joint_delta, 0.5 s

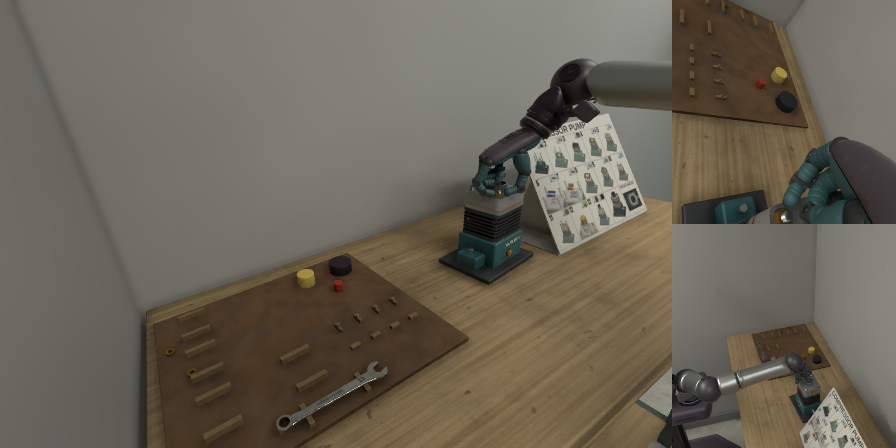R joints 66 59 84 70 -30 72 -54, 585 -151 173, 0 0 -100, 59 81 0, 8, tips 18 31 106, 18 63 108, 7 44 74, -10 40 66, -21 40 59. Torso joints 595. Base. Camera 183 429 417, 82 -42 -40, -48 -87 -9

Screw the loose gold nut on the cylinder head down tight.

R347575512278481805175499t500501500i500500500m500500500r500501499l500500500 B500500500
